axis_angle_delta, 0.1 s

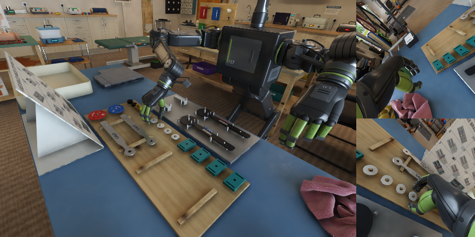R 560 -69 29, 3 -1 -100, 100 0 3, 40, tips 15 19 124, 24 74 125, 6 74 125, -10 40 66, -21 39 60. L 478 392 181, 0 1 -100, -100 -1 0, 24, tips 15 -27 125, 24 -67 125, 6 -67 125, -10 -40 66, -21 -39 60. Base. Camera 905 456 440, -57 -62 -55, -76 65 4

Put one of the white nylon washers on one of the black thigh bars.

right position: 0.0 0.1 -0.3; rotation: 0.34 -0.56 0.75 0.1; gripper: 4.0; thumb: 0.0 0.0 0.0; index: 0.0 0.0 0.0; middle: 0.0 0.0 0.0; ring: 0.0 0.0 0.0; little: 0.0 0.0 0.0
left position: 0.0 0.0 0.0; gripper: 2.4; thumb: 0.0 0.1 0.0; index: 0.0 0.0 -0.1; middle: 0.0 0.0 0.0; ring: 0.0 0.1 0.0; little: 0.1 0.0 0.0
base: 0.0 0.0 0.0
